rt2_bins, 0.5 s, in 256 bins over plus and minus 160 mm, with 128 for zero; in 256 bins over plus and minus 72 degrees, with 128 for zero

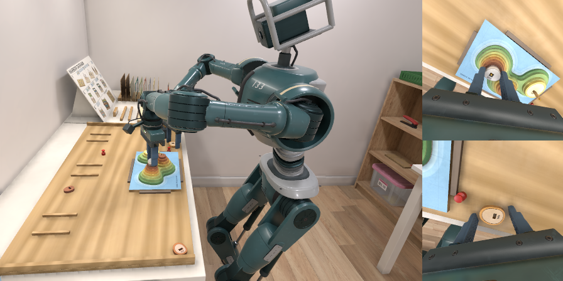R 361 -268 22, 0 0 -100, 51 -86 0, 62. L 439 15 94, 0 0 -100, 36 -93 0, 30. Base. Camera 404 874 574, -17 -89 -42, -99 14 9

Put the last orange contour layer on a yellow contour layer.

0 128 128 127 128 128 128 171 128 128 125 128 128 128 211 128 128 128
